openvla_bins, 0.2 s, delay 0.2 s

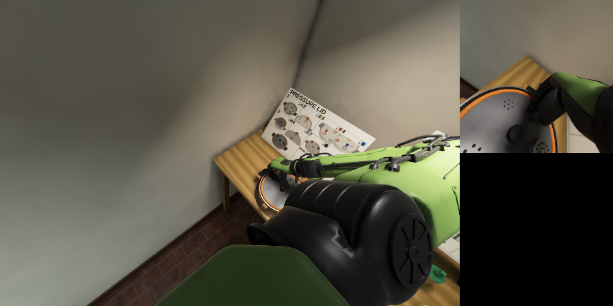R 200 104 790, -1 57 82, -67 -61 42, 21, tips 15 27 125, 24 62 126, 6 62 126, -10 40 66. Base. Head -37 54. Camera 785, 0 -58 -81

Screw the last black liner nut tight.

128 128 129 124 167 180 10 128 128 128 128 128 128 128 128 127 128 128 126 128 128 128 128 128
